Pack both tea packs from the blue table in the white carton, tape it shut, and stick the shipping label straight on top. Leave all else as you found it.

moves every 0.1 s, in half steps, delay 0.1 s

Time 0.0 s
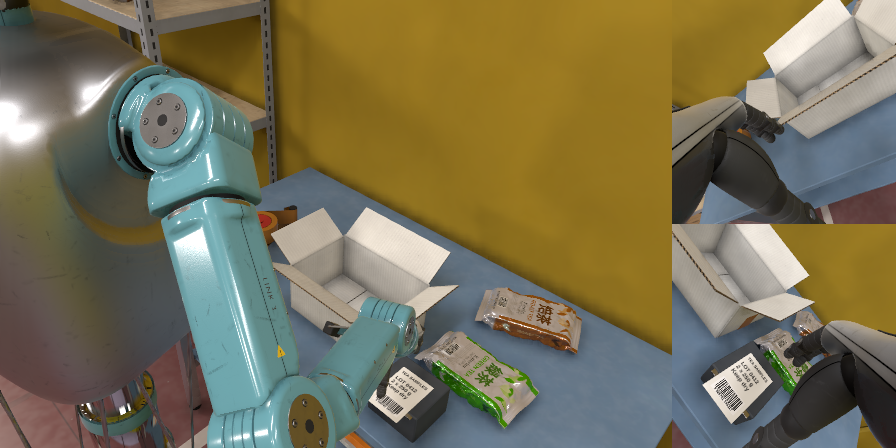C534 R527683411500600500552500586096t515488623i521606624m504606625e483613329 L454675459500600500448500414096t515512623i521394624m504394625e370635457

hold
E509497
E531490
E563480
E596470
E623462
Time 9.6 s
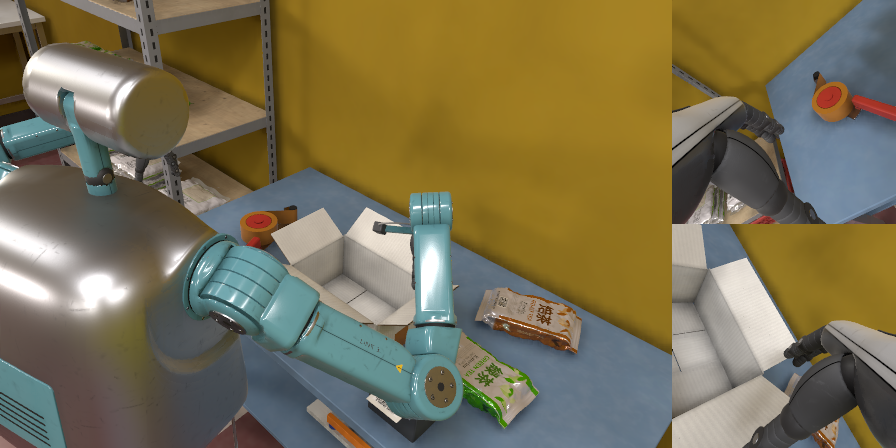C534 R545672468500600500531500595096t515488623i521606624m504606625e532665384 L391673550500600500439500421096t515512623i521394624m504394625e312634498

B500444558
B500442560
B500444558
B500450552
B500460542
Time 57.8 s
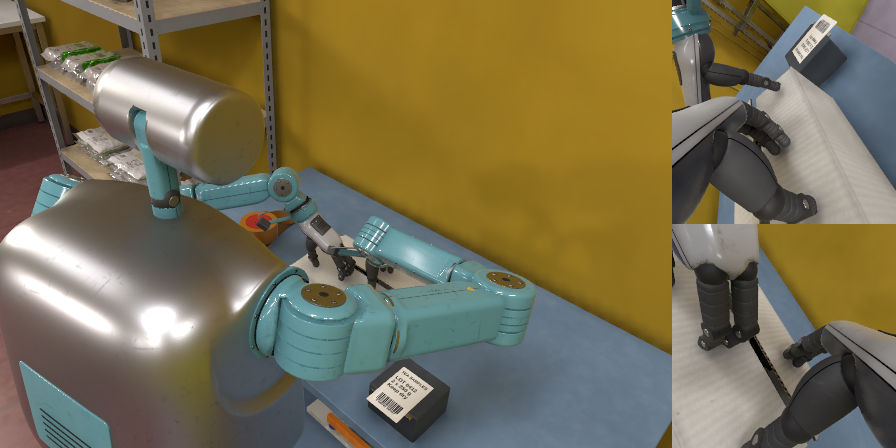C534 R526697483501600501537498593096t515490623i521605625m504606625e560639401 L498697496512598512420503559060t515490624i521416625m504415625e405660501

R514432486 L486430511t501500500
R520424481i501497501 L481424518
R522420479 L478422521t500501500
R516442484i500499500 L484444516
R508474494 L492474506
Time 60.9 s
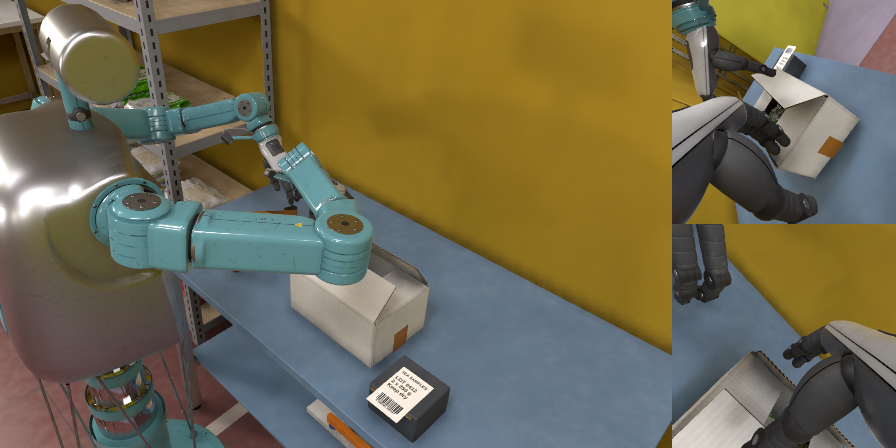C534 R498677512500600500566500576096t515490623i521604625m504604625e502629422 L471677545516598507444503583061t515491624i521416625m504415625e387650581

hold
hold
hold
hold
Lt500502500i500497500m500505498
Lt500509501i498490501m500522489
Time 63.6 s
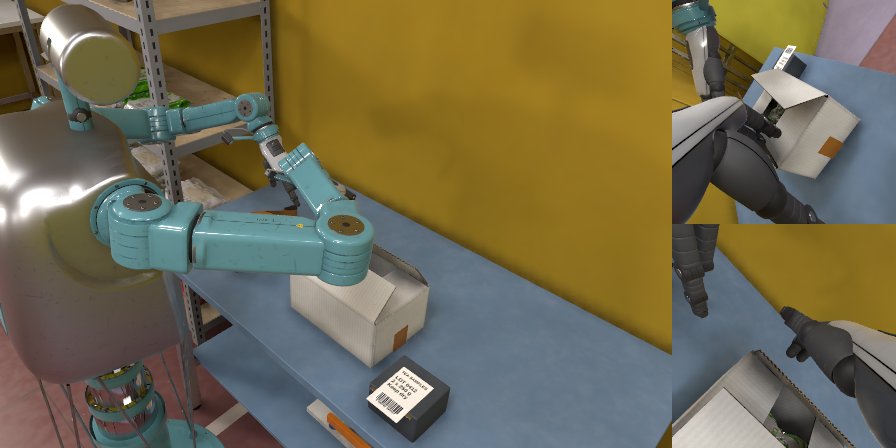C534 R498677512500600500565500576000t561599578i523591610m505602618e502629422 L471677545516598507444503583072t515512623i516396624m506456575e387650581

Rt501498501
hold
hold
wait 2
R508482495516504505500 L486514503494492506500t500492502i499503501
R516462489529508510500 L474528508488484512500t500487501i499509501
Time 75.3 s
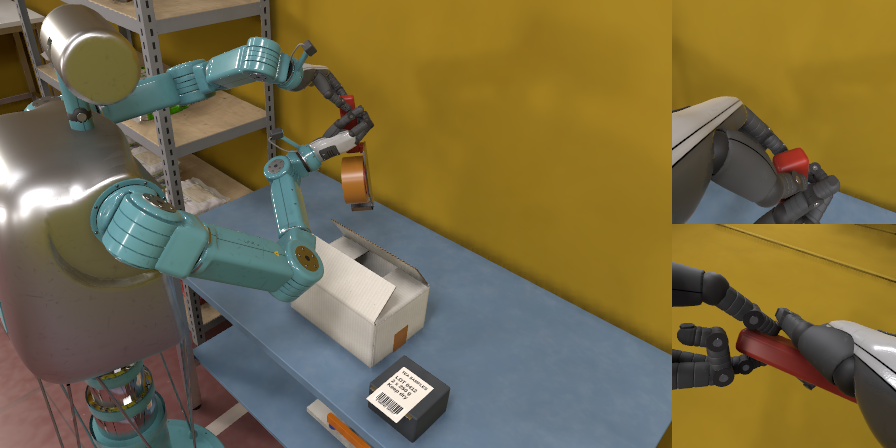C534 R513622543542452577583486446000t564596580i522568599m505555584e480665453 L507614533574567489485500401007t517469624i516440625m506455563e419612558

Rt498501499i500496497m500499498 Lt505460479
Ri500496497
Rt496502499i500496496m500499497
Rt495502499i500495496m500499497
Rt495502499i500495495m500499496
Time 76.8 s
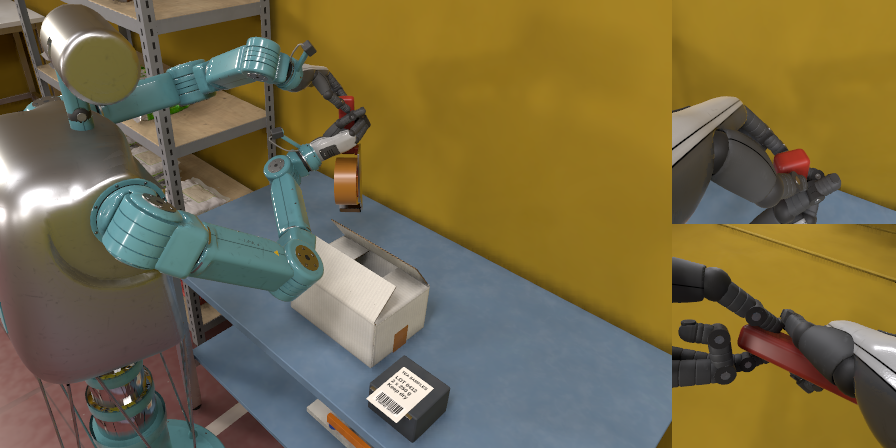C534 R513621543542452577583486446000t560598579i522551584m505550574e480665453 L507614533573567489485500401007t516470624i516440625m506455563e419613558

R499500497i500497494m500499494
Rt502498501i500497494m500499494
R499500497i500497494m500499494
Ri500497494
R499500497i500497494m500499493
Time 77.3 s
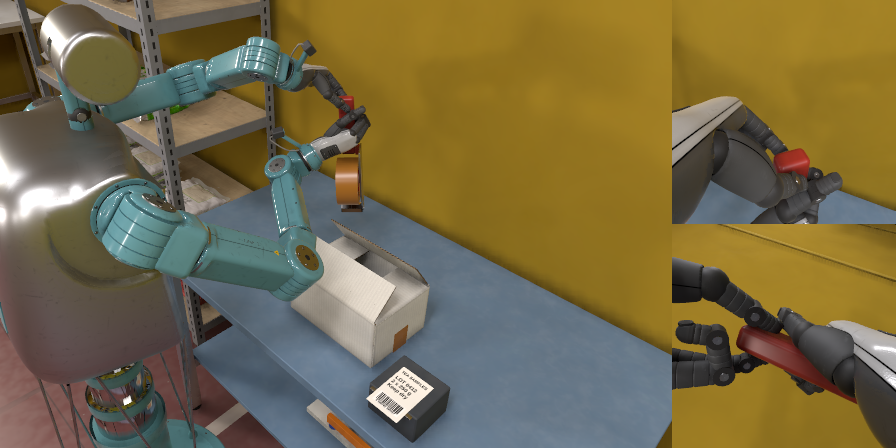C534 R513621543542452577583486446000t562597579i522548582m505548573e480665453 L507614533574567489485500401007t516470624i516440625m506455563e419613558

hold
R498498499i500498493
R498498499i500498493
hold
R499498497i500498493m500500493
R501498498
Ri500498493
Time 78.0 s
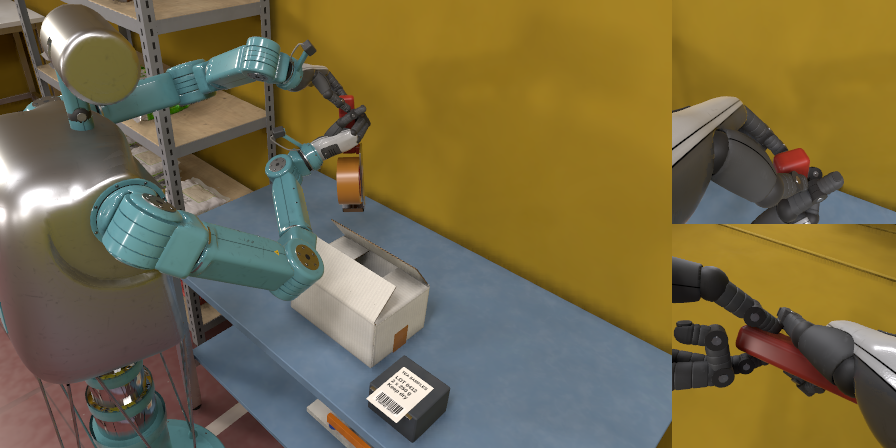C534 R514621544542452577583486446000t563597579i522546581m505547572e480665453 L507614533574567489485500401007t517470624i516440625m506455563e419612558

L501498503500500500500
Ri500498493
R498498499m500500493
R501498498
hold
R501498498i500498493
hold
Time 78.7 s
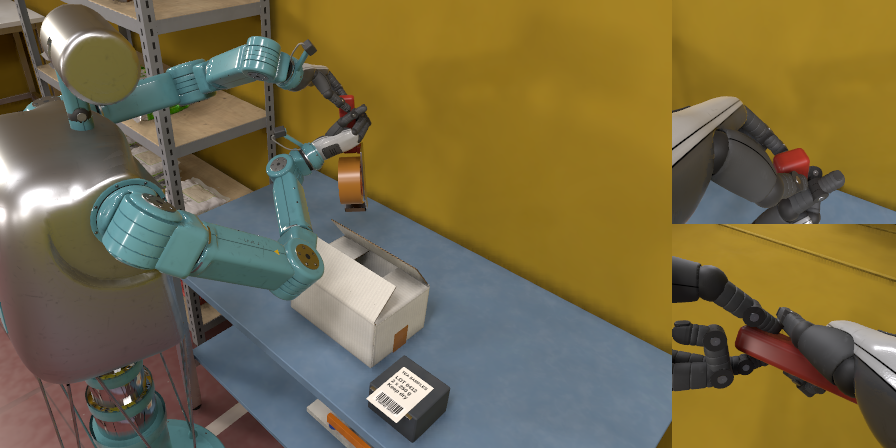C534 R514621544542452577583486446000t563596579i522545580m505546572e481665453 L507614533573567489485500401007t517470624i516440625m506455563e419612558

hold
L500500500t503468487i506529486
Lt501488497i502510497
Lt500501500i500499500
Lt500501500i500499500
Lt501501500i500498500
Lt501501500i500498500
Ri500498493 Lt501504499i500495500m500500502
Lt500509499i500490500
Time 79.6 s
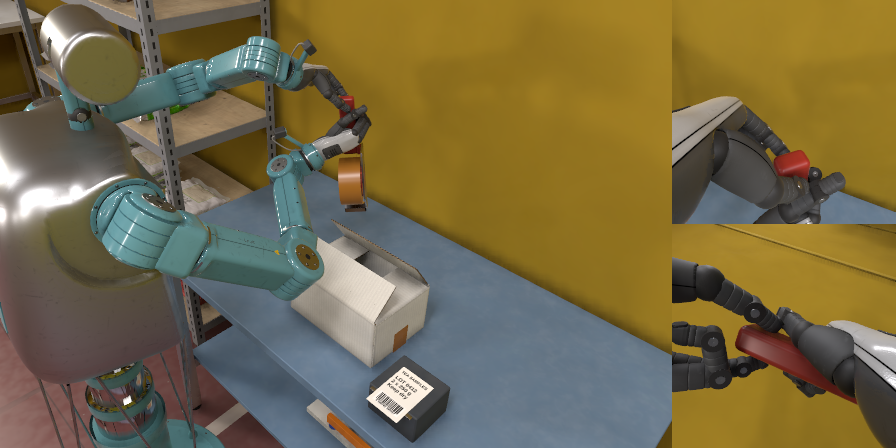C534 R514621544542451577583486446000t563597579i522545579m505546572e481665453 L507614533574567489485500401012t516473625i516437626m506455563e419612558

Lt500515499i500485500m500501507
Rm500500493 Lt499521499i500483500m500500506
Ri501498493 Lt499521499i499482500m500500506
Lt499516500i499482500m500500505
Lt500513501i500482500m500501504
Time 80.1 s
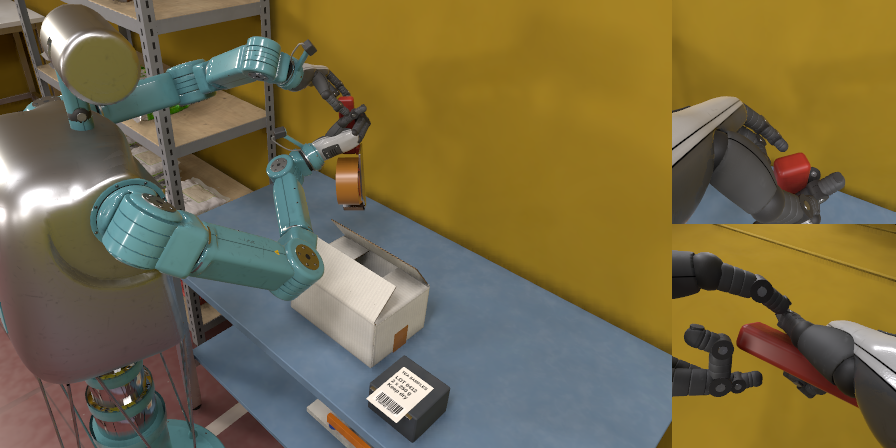C534 R514621543542451577583486446000t564596579i522543578m505545571e481665453 L507614533574567489485500401044t516495624i515416626m506456570e419612558

Lt500510500i500486498
hold
Lt500503499
hold
hold
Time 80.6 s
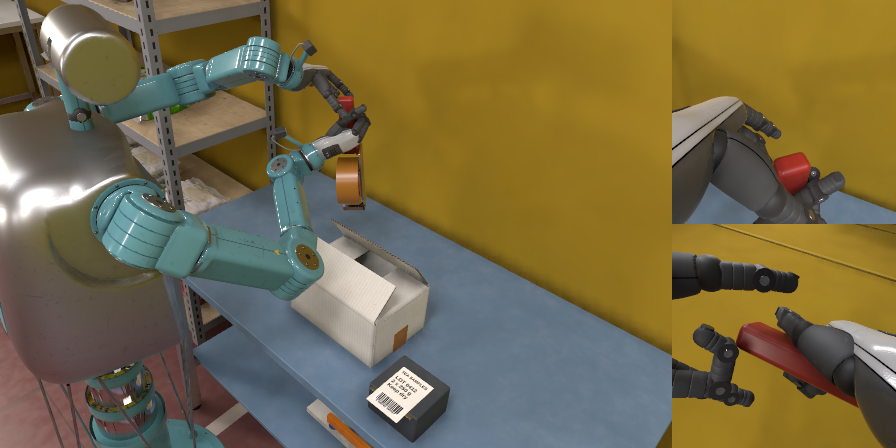C534 R514621543542451577583486446000t565596579i522543578m505545571e481665453 L507614533574567489485500401069t515510623i515396624m506457574e419613558

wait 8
L495496501
L468472506502502501500e479466523
L440450515502506501500e452436548
L429448529502516504500e432434566
L432464539503528507500e423460570
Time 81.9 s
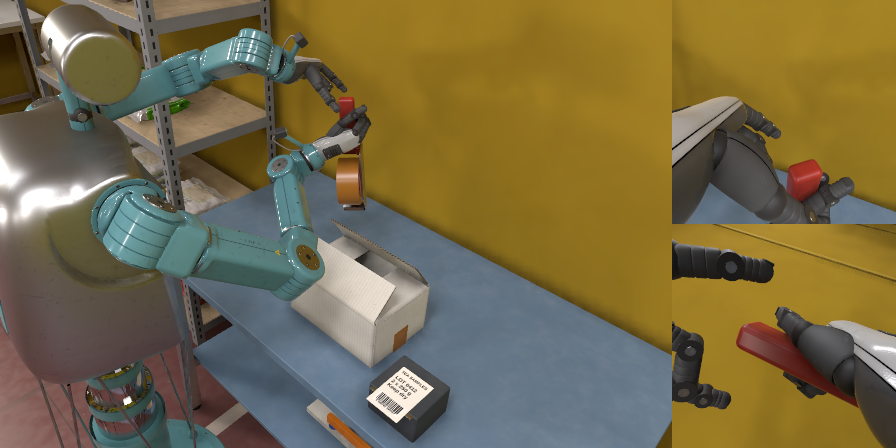C534 R514621543542451577583486446000t565596579i522543578m505545571e481665453 L501609535573567488483501401069t515510623i515396624m506457574e415606563

L441474544504534509500e426488568
R504498498 L449480542504532509500e435504557
R512492479498492508500 L466486526501522505500
R522490460499486513500
R531490444500482516500e532500428
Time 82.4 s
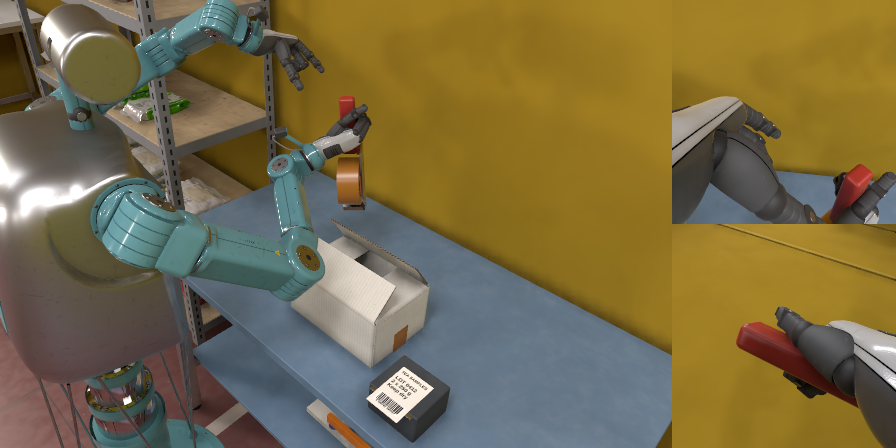C534 R515620542541452578584488448000t565596579i522543578m505545571e482665451 L486602544565571473460502408069t515510623i515396624m506457574e398602578

R533492441499480513500e535494418
R533492438498478511500
R534492436498478508500
R534496432497478505500
R534498432496478502500
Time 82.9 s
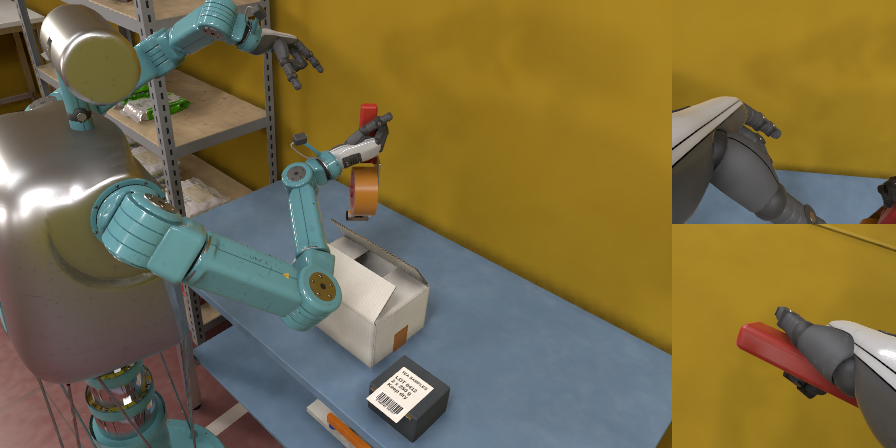C534 R523619527532456584593497464000t565596579i522543577m505545571e489664430 L486602543564571472459501409069t515510623i515396624m506457574e398602578

R534500432497480501500
R533498434498480499500e506466401 L501506498502502501500
R533500434498480499500e501462405 L507542485503510502500
R534500432497478501500e495462408 L512582472502520504500e506556509
R536502433497478501500e488466416 L516606465503526507500
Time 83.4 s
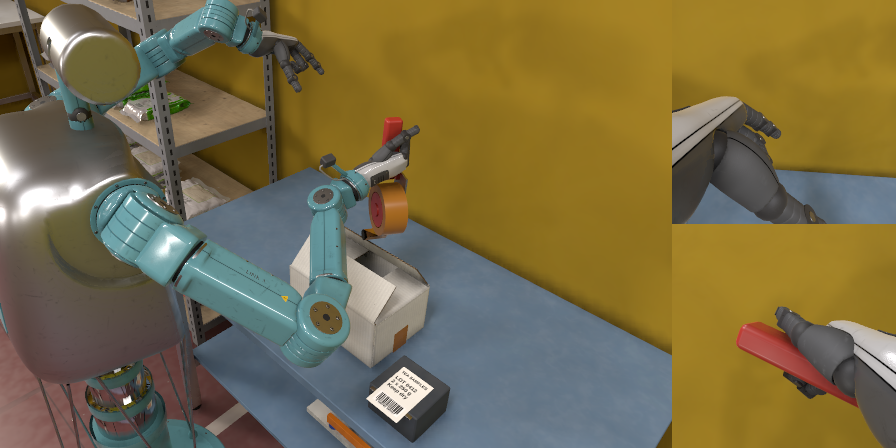C534 R531619510515456589598498482000t565596579i522543577m505545571e491657404 L487605542563572472457502410069t515510623i515396624m506457574e398604578

R536500433497480501500e484468425 L516606465503528507500
R534498432500480500500e481474435 L516604463503528507500
R533498434500480500500e478484444 L515602464503528507500
R530500443498482499500e477498460 L512592468504524505500
R526502450498484499500e479506473 L510580471502520504500
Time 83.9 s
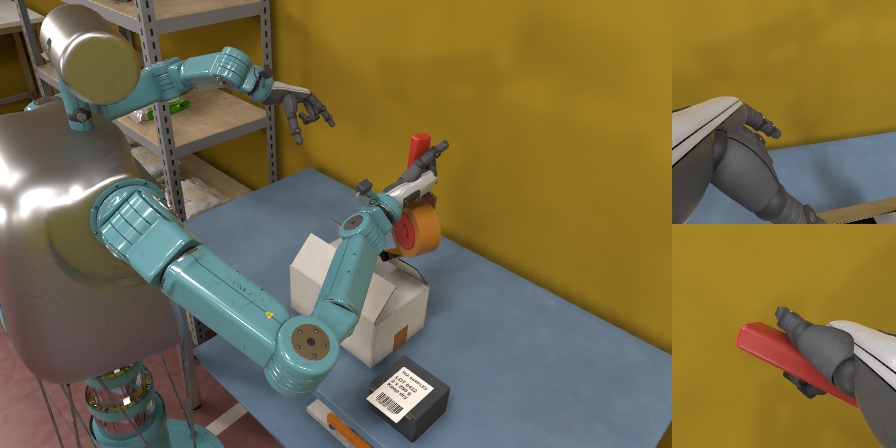C534 R539619492498456590600498501000t565596579i522543577m505545571e486651386 L491633532550577460436502423069t515510623i515396624m506457574e399620580

R525502454497486501500m501500493e488490474 L511572474502520504500
R526504453497486501500e500454469 L511574474502520504500
R526506450500484500500 L512580472502520504500
R524514449500482500500 L514588469502522504500
R522528452497482501500 L518598466502522504500
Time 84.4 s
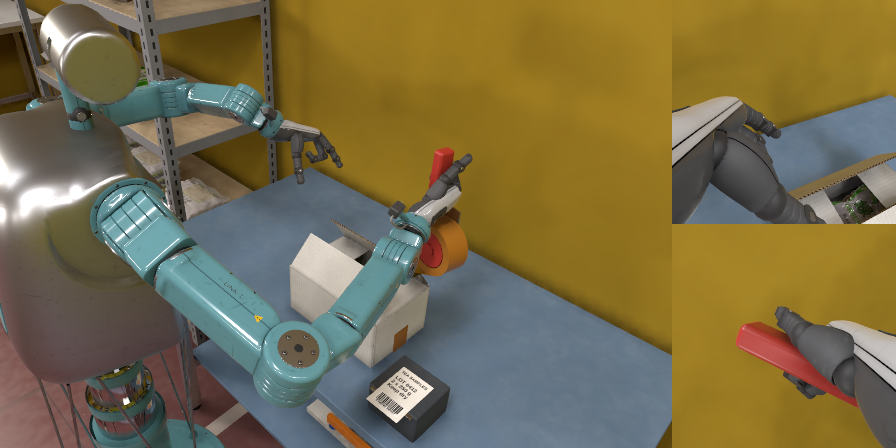C534 R546620479486456589599498514000t565596579i522543577m505545571e484644378 L493653525539579454423501436069t515510623i515396624m506457574e400631578

R518542459497484501500 L520604467502520504500
R511554470498486499500 L521604466502516504500e517548473
R503564483498490499500 L522604467501510503500e517546468
R497568498 L525602471e517550464
R491570506 L520592479e509550466
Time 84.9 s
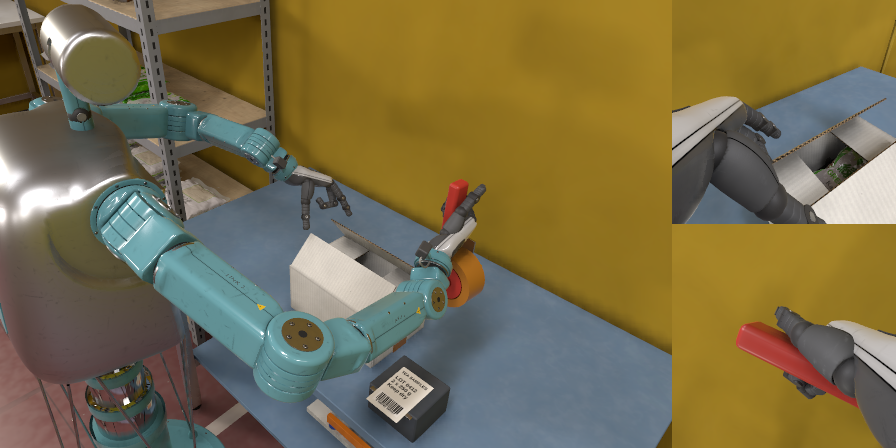C534 R550632470475457587596498527000t565596579i522543577m505545570e485641378 L498680516528582450414499449069t515510623i515396624m506457574e404643572

R489572510 L509578489e501542475
R489570510 L501568498e494536482
R491572511 L498568503m500499502e492534486
R494556510 L500556504e493528489
R497528505 L497540501t497499501e497518493
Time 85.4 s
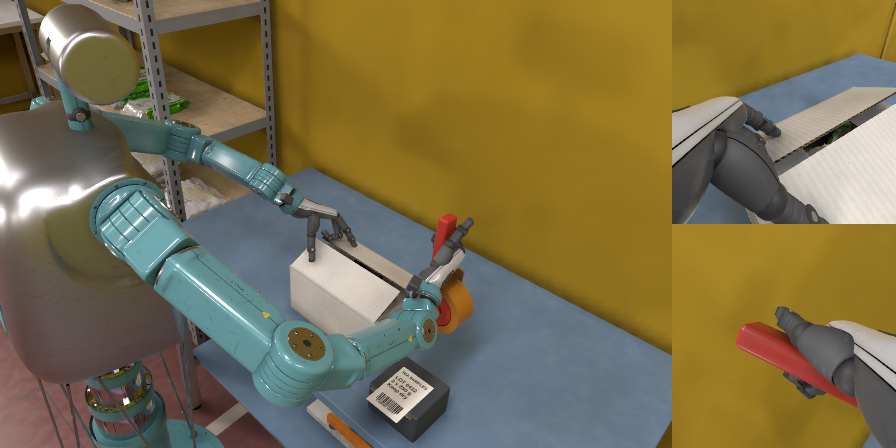C534 R547651472474457586596498528000t565596579i522543577m505545570e485650382 L501698513529581449413500450071t518511623i516395624m507457574e405653565

L497526501t495498500e499510495
Lt494498500i497501500m500500499
Lt493498500i497502500
Lt492499500
Lt492499500i497503500
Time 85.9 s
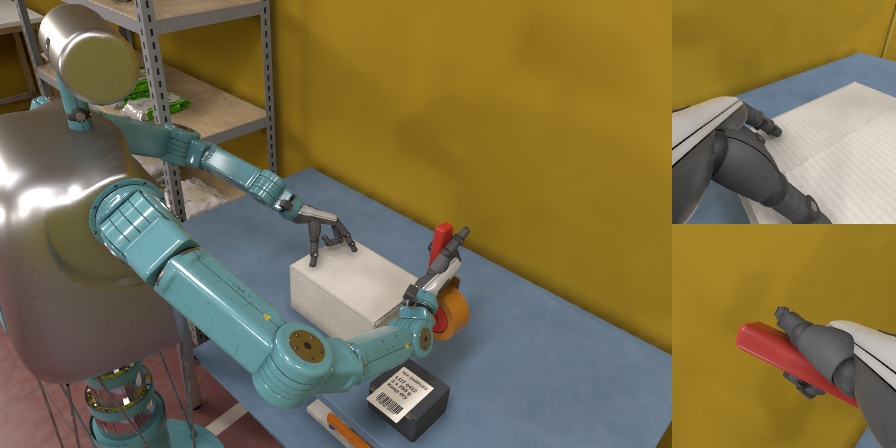C534 R546655472474457586596498528000t565596579i522543577m505545570e484652384 L501701513530581449414500450070t519511623i517395624m507456574e404655565

R503498502 Lt491498500i496503500
Li496504501
R503500502 Lt491497500i496506501
Lt491497500i497508502
Li497510502
Lt490497500i497511503
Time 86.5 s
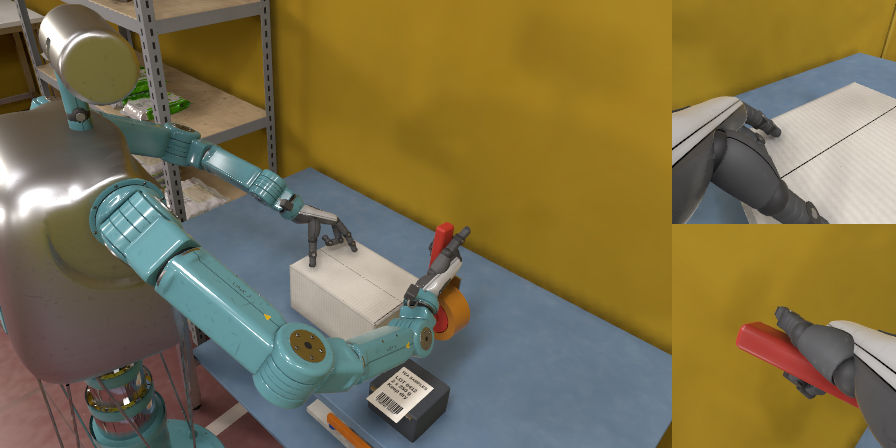C534 R547655472474457586596498528000t565596579i522543577m505545570e485652384 L501701513530581449414500450071t517512623i516395623m507456574e405655565

R498498503498498499500 Lt490496500i497513503
R480502521500494496500 L495520504i497514503
R462504540501492494500 Lt489495500i497515503
R455504548500494496500 L492522505i497516503
R462498540 L490522505t489493501
